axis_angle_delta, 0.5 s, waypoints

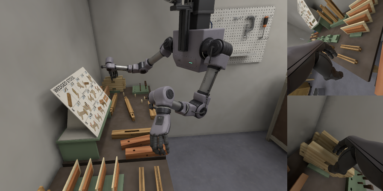R 427 -710 957, 0 0 -100, -40 -92 0, 46, tips 15 17 125, 23 77 125, 5 78 125, -14 78 122, -35 78 110. L 510 376 948, -14 22 -97, -85 -52 1, 56, tips 15 -11 124, 24 -82 126, 5 -82 125, -14 -82 122, -36 -83 109. Base. Camera 781 811 1416, -38 -83 -40, -90 44 -5

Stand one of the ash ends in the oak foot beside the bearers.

right position: 0.0 0.0 -5.5; rotation: -0.63 -0.73 -0.25 0.1; gripper: 4.6; thumb: -0.1 0.0 0.0; index: 0.0 0.0 0.0; middle: 0.0 -0.1 0.0; ring: 0.0 0.0 0.0; little: 0.0 0.0 0.0
left position: 0.0 0.0 0.0; gripper: 5.7; thumb: 0.0 0.0 0.0; index: 0.0 0.0 0.0; middle: 0.0 0.0 0.0; ring: 0.0 0.1 0.0; little: 0.0 0.0 0.0
base: 0.0 0.0 0.0
